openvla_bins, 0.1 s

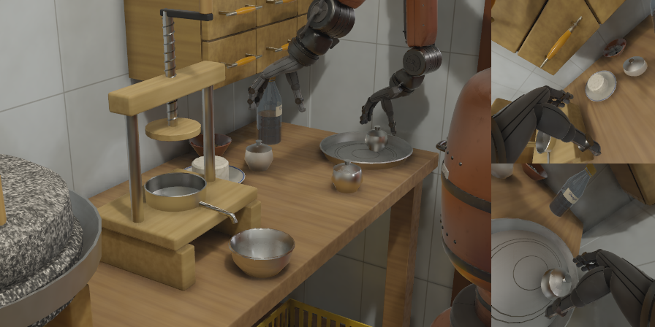R 340 -98 1834, -1 93 38, -64 -29 71, 81, tips 13 -10 103, 18 88 104, 4 89 105, -11 89 102. L 67 -119 1467, 1 93 36, 95 11 -29, 81, tips 13 10 103, 18 -89 104, 3 -89 105, -11 -90 102. Camera 647, -1 -93 -36

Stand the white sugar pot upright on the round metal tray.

117 122 120 128 122 127 255 128 128 128 128 128 128 128 128 128 128 128 128 128 128 128 128 128 128 255 128 128 128 128 128 128 128 128 128 128 128 128
